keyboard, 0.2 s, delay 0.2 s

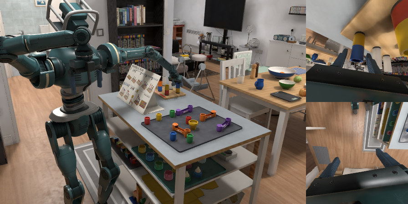R -265 348 1011, 0 100 0, 70 0 71, 110. L 217 686 2084, 30 76 57, -88 -2 48, 56. Base. Camera 779, 0 38 93, 100 -1 0

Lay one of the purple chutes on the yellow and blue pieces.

L> d2 r22 s39 k3 e2 j4 x7
